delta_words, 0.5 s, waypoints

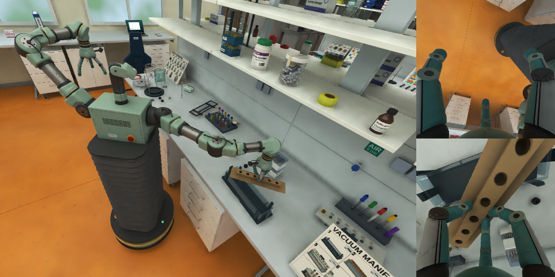R 387 836 695, -1 100 -1, 27 1 96, 23, tips 0 -34 147, 9 7 145, -12 7 144. L -703 537 1226, 0 100 0, 100 0 -8, 142, tips 0 82 147, 71 -41 147, -71 -41 147. Base. Camera 1903, 7 64 76, 99 -11 0

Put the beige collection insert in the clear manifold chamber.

R down 18 near 4 tipnear 1 cw 37 close 15t500513496i499490497m500492498 L tipaway 0 B500500500
